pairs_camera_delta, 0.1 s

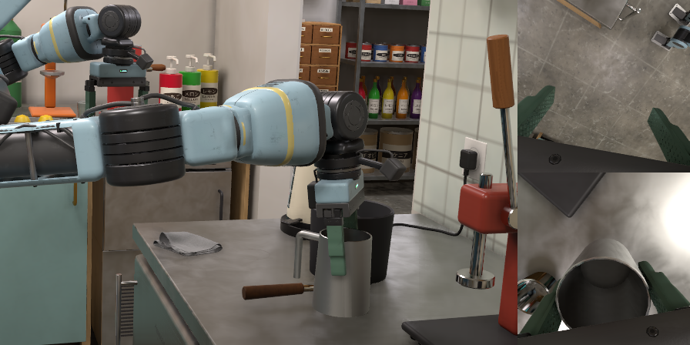R 125 124 1250, 8 98 16, -31 18 -94, 78. L -305 -114 1852, -6 98 20, -81 7 -59, 109. Camera 486, 5 -98 -20

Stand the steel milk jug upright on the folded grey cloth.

R: position x=-2 y=-3 z=+3 grip=-10 | L: position x=+0 y=+0 z=+0
